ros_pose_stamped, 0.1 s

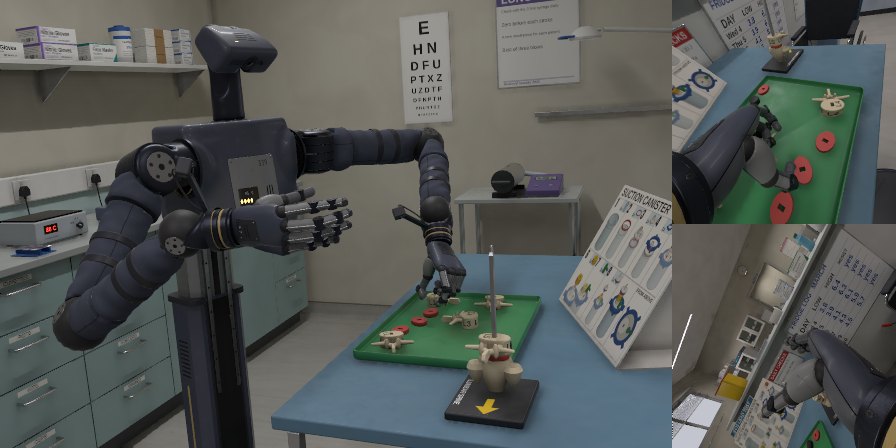R 577 -236 354, 36 92 17, 93 -35 -9, 96, tips 15 -12 123, 21 106 124, 4 106 125, -13 107 122, -28 104 102. L 425 201 57, -14 -34 -93, -92 40 -1, 35, tips 15 -12 111, 15 -81 112, 6 -44 74, -10 -40 66, -21 -39 59. Camera 1306 -936 492, -70 69 -17, 71 70 -7
right_pose: {position: {x: 0.5775, y: -0.2363, z: 0.3537}, orientation: {x: -0.547, y: -0.338, z: -0.612, w: 0.461}}
right_gripper: {position: 0.0960}
right_thumb: {thumb_x: 0.0149, thumb_y: -0.0120, thumb_z: 0.1231}
right_index: {index_x: 0.0211, index_y: 0.1056, index_z: 0.1242}
right_middle: {middle_x: 0.0039, middle_y: 0.1063, middle_z: 0.1253}
right_ring: {ring_x: -0.0126, ring_y: 0.1067, ring_z: 0.1216}
right_little: {little_x: -0.0281, little_y: 0.1043, little_z: 0.1022}
left_pose: {position: {x: 0.4249, y: 0.2013, z: 0.0574}, orientation: {x: 0.539, y: -0.821, z: 0.106, w: 0.155}}
left_gripper: {position: 0.0352}
left_thumb: {thumb_x: 0.0154, thumb_y: -0.0123, thumb_z: 0.1110}
left_index: {index_x: 0.0154, index_y: -0.0812, index_z: 0.1120}
left_middle: {middle_x: 0.0061, middle_y: -0.0437, middle_z: 0.0740}
left_ring: {ring_x: -0.0097, ring_y: -0.0403, ring_z: 0.0661}
left_little: {little_x: -0.0215, little_y: -0.0394, little_z: 0.0594}

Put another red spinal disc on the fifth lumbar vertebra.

right_pose: {position: {x: 0.5777, y: -0.2367, z: 0.3535}, orientation: {x: -0.547, y: -0.337, z: -0.612, w: 0.461}}
left_pose: {position: {x: 0.4007, y: 0.2165, z: 0.0501}, orientation: {x: 0.494, y: -0.851, z: 0.092, w: 0.152}}
left_gripper: {position: 0.0355}
left_thumb: {thumb_x: 0.0153, thumb_y: -0.0120, thumb_z: 0.1110}
left_index: {index_x: 0.0154, index_y: -0.0814, index_z: 0.1120}
left_middle: {middle_x: 0.0061, middle_y: -0.0437, middle_z: 0.0738}
left_ring: {ring_x: -0.0098, ring_y: -0.0405, ring_z: 0.0662}
left_little: {little_x: -0.0210, little_y: -0.0395, little_z: 0.0596}
